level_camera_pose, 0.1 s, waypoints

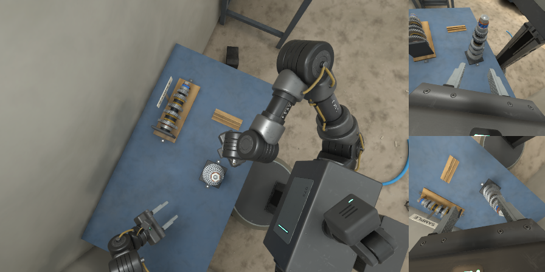R 88 884 46, 0 100 0, 40 0 -92, 90. L -131 937 -180, 62 64 45, 59 0 -81, 52. Camera 1231, 0 99 11, 100 0 0
R522721261500600500540500408090 L467734205562564545559500419052

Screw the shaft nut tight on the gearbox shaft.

R524721266500600500541500409090 L467734205562564544558500419052
